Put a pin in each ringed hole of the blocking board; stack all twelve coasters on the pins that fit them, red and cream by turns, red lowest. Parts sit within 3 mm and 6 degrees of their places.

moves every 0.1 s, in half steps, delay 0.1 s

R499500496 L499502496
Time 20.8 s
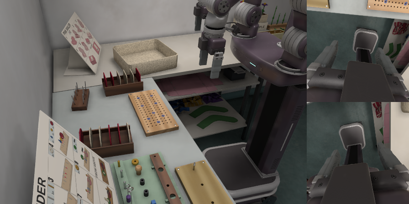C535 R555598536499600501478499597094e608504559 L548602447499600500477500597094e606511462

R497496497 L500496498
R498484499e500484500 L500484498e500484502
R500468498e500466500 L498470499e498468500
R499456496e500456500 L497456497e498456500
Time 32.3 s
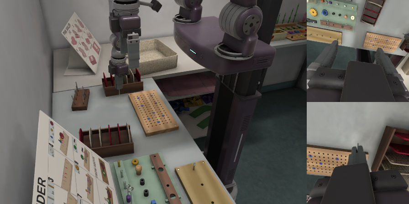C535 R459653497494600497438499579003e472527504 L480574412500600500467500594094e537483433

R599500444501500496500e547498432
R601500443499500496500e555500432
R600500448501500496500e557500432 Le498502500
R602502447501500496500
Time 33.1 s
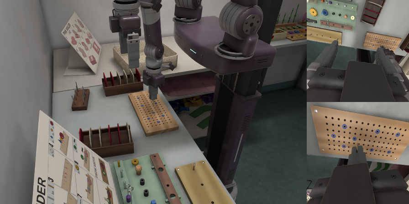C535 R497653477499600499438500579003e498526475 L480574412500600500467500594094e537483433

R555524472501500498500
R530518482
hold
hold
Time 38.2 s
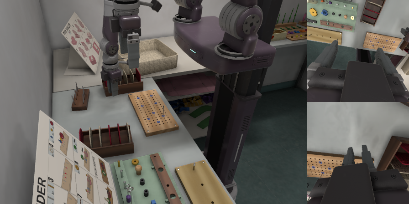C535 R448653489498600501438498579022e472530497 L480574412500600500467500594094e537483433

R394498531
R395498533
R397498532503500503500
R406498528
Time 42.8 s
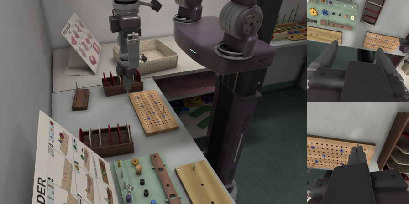C535 R470653497498600499438499579003e475526498 L480574412500600500467500594094e537483433

R611504490
R603514490
R588524490
R562524492
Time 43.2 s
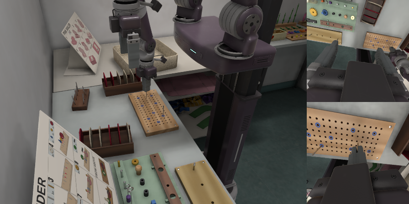C535 R492654495499600500438499579003e485528486 L480574412500600500467500594094e537483433

R534518495
R516510498500500498500
R506504499
hold
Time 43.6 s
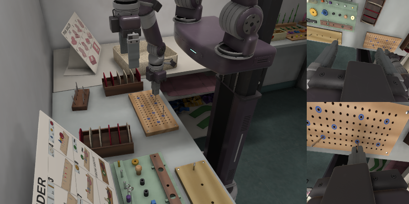C535 R501658494500600500438500579003e490533480 L480574412500600500467500594094e537483433

R501500498
hold
R501502498
R501506498
R503506497
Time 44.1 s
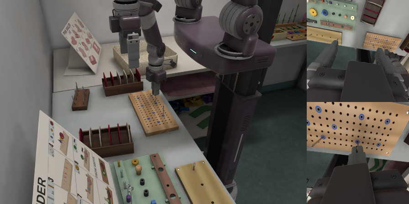C535 R501658494500600500438500579003e490533480 L480574412500600500467500594094e537483433

R503506497
R503508497498500500500
R501514498
R502520500
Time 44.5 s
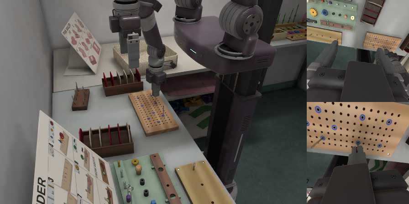C535 R501660494500600499438501579003e490535480 L480574412500600500467500594094e537483433

R502524500
R501524498
R501520498
hold
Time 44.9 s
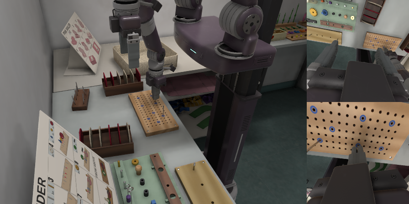C535 R501664494500600499438501579003e489540479 L480574412500600500467500594094e537483433

hold
R501508498500500500519
hold
hold
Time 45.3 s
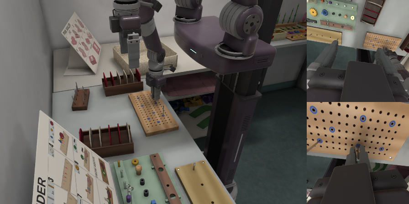C535 R501665494500600499438501579022e489540479 L480575412500600500467500594094e537483433

hold
hold
R502492500
R502484500
R502466500
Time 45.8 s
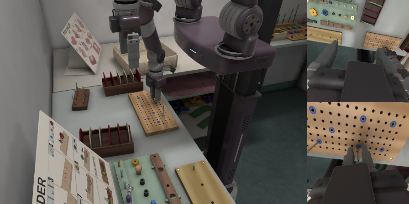C535 R501665494500600499438501579022e489541479 L480574412500600500467500594094e537483433

R504450499
R500448498
R493462498
R473478499
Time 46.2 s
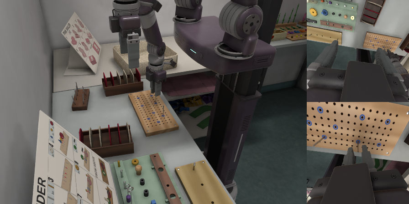C535 R501657494500600499438501579022e490531481 L480574412500600500467500594094e537483433

R450490496500500502500
R422498495
R404500498499500502500
R394500496
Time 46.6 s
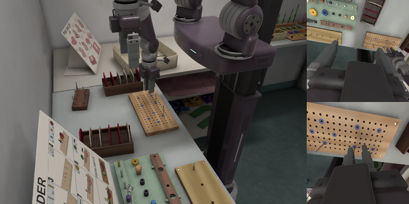C535 R490654493500600499438500579022e485527487 L480574412500600500467500594094e537483433

R392500497499500504500
R392498497
R392498497499500504500
R391498495497500503500
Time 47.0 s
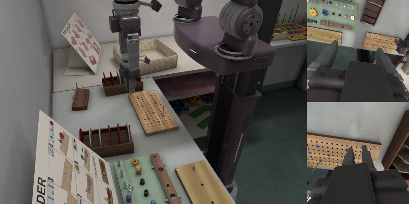C535 R467654493498600498438500578022e475527497 L480574412500600500467500594094e537483433

R389498495495500503500
R391498495494500501500
R391498495495500503500
R391498495495500503500
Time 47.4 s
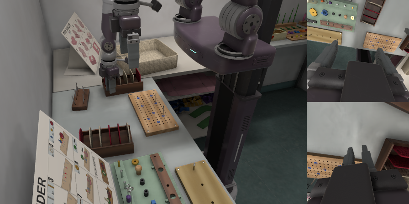C535 R444654493497600495438502579022e469531504 L480574412500600500467500594094e537483433

R394498496
R402498496497500503500
R415498497
R444500498499500504500
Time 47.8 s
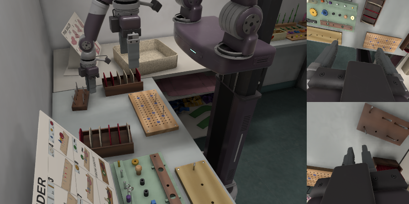C535 R422653492496600493438503579022e463539509 L480574412500600500467500594094e537483433

R470500497
R491498498
hold
hold
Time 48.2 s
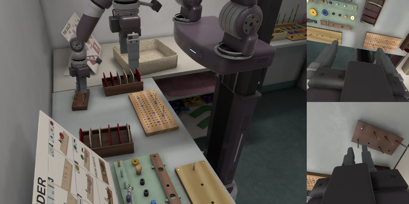C535 R414653492495600492438503579022e462544510 L480574412500600500467500594094e537483433

hold
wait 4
R504502501499500502500
R504506501497500505500
R506514500498498507500
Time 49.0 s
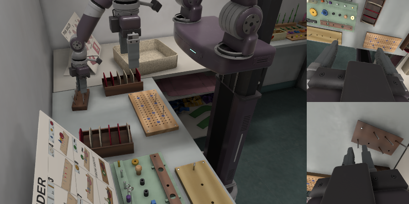C535 R414654492494599492438503579022e462544510 L480574412500600500467500594094e537483433

R504520499498498507500
R501534496499500504500
R499542494
R499538496
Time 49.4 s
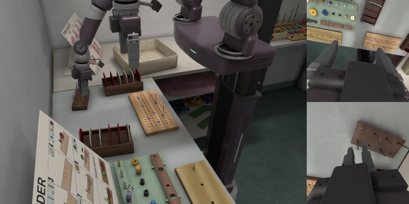C535 R414658492490599490438502578022e461546510 L480574412500600500467500594094e537483433

R499522496
R501508498
hold
hold
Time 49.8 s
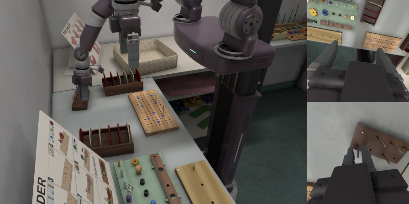C535 R413664492490599490438501578022e461552509 L480574412500600500467500594094e537483433

R502500500500500502478
hold
hold
hold
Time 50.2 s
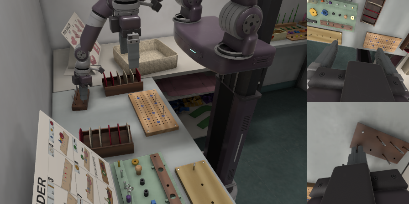C535 R414664492489599490438501578003e461552509 L480574412500600500467500594094e537483433

R502496500
R504490499
R504482501
R507466502
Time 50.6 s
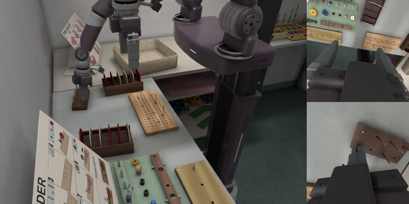C535 R414664492489599490438501578003e461552509 L480574412500600500467500594094e537483433

R509450504
R512450505
R520462505500500498500
R544480511501500498500
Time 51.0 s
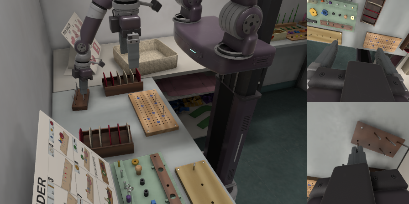C535 R415655493489599490438501578003e462543510 L480574412500600500467500594094e537483433

R570492517503500497500
R596498521505500495500
R611500521505500495500
R616500524507500496500
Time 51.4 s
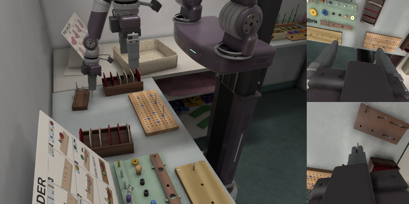C535 R428653496491599491438501578003e465534510 L480574412500600500467500594094e537483433

R617502528512500497500
R618502528509500496500e505474480 Le498502500
R619500523507500494500
R617500522502500493500
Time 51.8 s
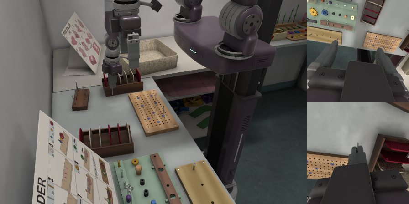C535 R451653502493600497438498578003e469527507 L480575412500600500467500594094e537483433

R615502522502500493500
R617502524502500493500
R616504524
R606512520503500495500
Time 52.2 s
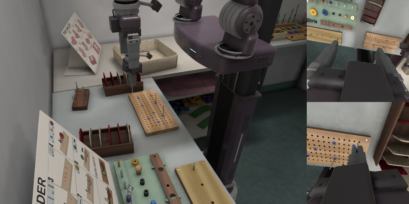C535 R475653506497600499438499578003e473526504 L480574412500600500467500594094e537483433

R596522519503500495500e501546471 Le500502502
R567522514501500496500
R537518507
R515510502
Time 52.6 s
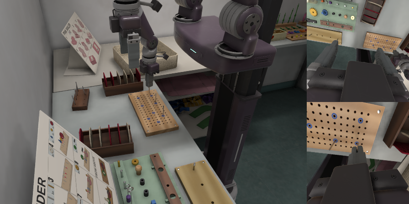C535 R494657510500600500438500578003e474534498 L480575412500600500467500594094e537484433

hold
hold
hold
hold
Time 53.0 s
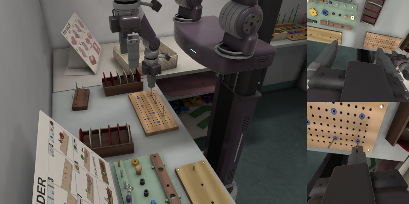C535 R495658511500600500438500578003e474536497 L480574412500600500467500594094e537484433

R501500498
R503504497
hold
R502506500
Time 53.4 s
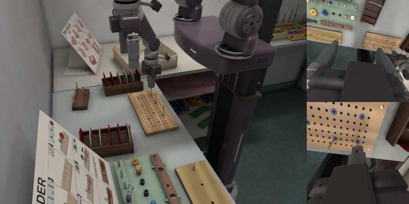C535 R495658510500600500438500578003e474536497 L480574412500600500467500594094e537484433

R502508500
R502512500
R504520499
R504524499
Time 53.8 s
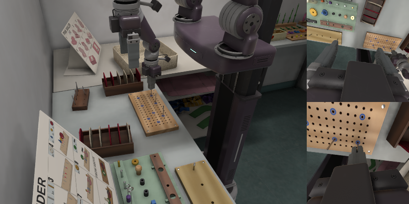C535 R495660511500600500438500578003e474538497 L480574412500600500467500594094e537484433

R504522499
R502518500
R501512498
hold
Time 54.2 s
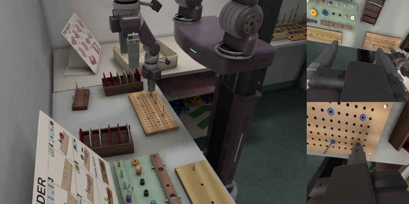C535 R496664511500600500438500578003e473542497 L480574412500600500467500594094e537484433

hold
R501508498500500500519
hold
hold
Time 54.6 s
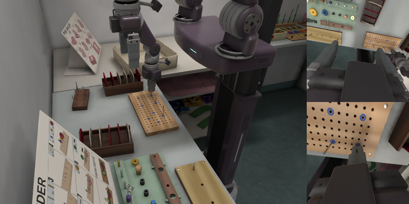C535 R496664511500600500438500578008e473543496 L480575412500600500467500594094e537484433

hold
R502496500
R502492500
R502484500
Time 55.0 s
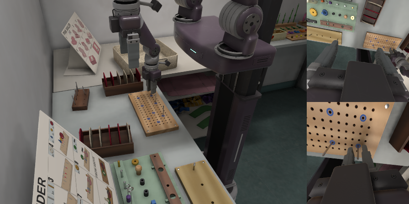C535 R495665510500600500438500578022e473543496 L480574412500600500467500594094e537484433

R502464500
R503444497
R501434498
R498432499
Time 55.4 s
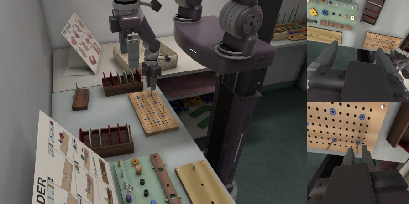C535 R495658510500600500438500578022e474536497 L480574412500600500467500594094e537484433

R482448501
R461468500
R432484499501500498500
R409492498501500496500
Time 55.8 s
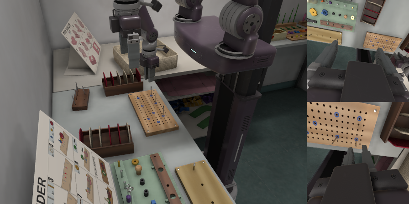C535 R491648511500600500438500578022e476523502 L480574412500600500467500594094e537484433

R397496500501500496500
R395496500501500498500
R401496500503500497500e494504533 Le500498502
R409498500504500499500
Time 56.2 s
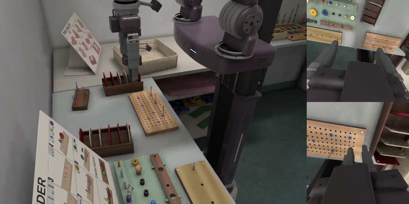C535 R470647511503600500438501578022e471519511 L480574412500600500467500594094e537484433

R410496502506500500500
R402496502506500500500
R395496502506500499500
R393496502506500499500
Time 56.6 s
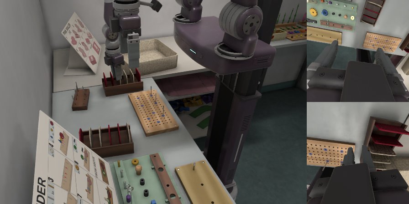C535 R453646512504600504438500578022e469522514 L480574412500600500467500594094e537483433

R397498501
R403504500504500499500
R422514501
R447526501
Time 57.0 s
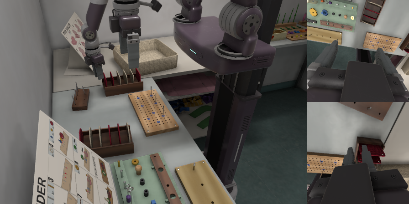C535 R431646513506600507438498578022e463531516 L480574412500600500467500594094e537483433

R473528499
R493522498500500502500
R501512498
hold
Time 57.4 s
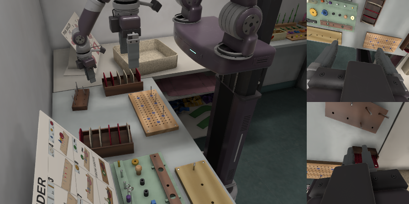C535 R421651513507599508438498578022e461540517 L480574412500600500467500594094e537483433

hold
hold
B504500500
B514500500
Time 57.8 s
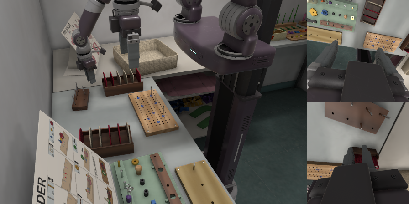C535 R421652513506599508438497578022e460540517 L480574412500600500467500594094e537483433

B526499500
B532499500
B527499500
hold
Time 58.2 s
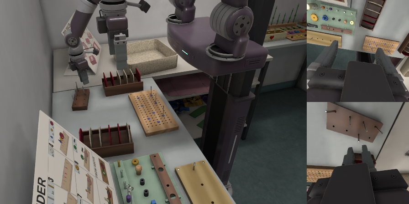C535 R411652510506599508438498578022e452541514 L470575409500600500467500594094e529483430

hold
hold
hold
hold
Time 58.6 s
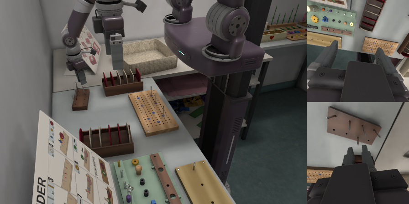C535 R411651510506600508438497578022e449540513 L470574409499600499467500594094e527483430

hold
hold
hold
hold
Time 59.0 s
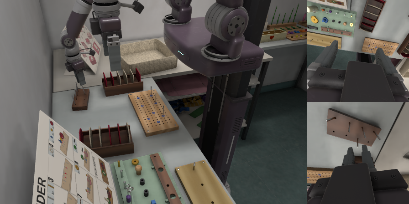C535 R409652510506599508438498578022e449541513 L468575408500600500467500594094e526483429

hold
hold
R502508500
R504520499
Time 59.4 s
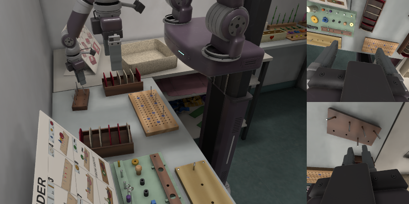C535 R409652510506599508438497578022e449540513 L469574409500600500467500594094e526483430

R504540501
R502554501500500502500
R503548503
R502530501
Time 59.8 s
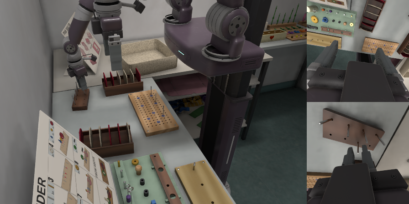C535 R410661510506599508438497578022e448547513 L469574409500600500467500594094e526483430

R502512500
hold
hold
R504498499500500502478
hold
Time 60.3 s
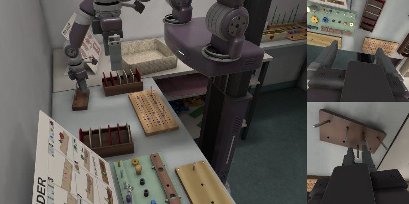C535 R410664510506599508438497578022e448551513 L469574409500600500467500594094e526483430

R502500500500500500500
hold
R502498500
R501492498
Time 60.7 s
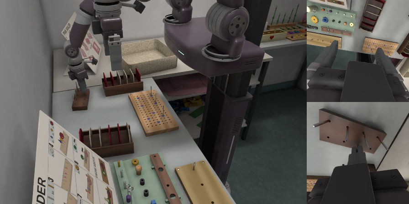C535 R410664510506600508438497578003e448551513 L469574409500600500467500594094e526483430

R501482498
R501464496
R500448494
R506450492
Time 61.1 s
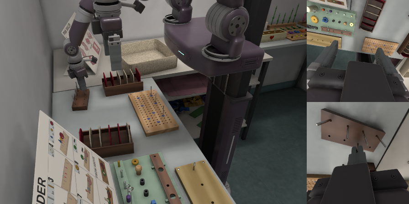C535 R409660510505600508438497578003e448548513 L469574409500600500467500594094e526483430

R516464490
R542480477500500500500
R567492464
R590498454498500500500
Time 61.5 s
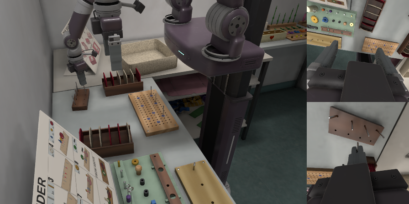C535 R413653507505600508438497578003e450539511 L469574409500600500467500594094e526483429

R598500448
R604500447498500500500
R608500446498500500500
R608500446496500501500
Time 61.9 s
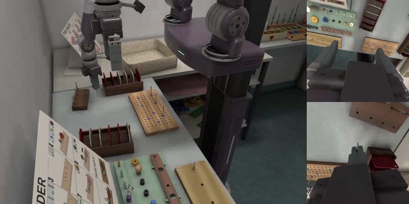C535 R432653497504600507438497578003e456531502 L469574408500600500467500594094e526483430

R608502446496500501500
R608502446496500499500
R607500444493500498500
R605500444
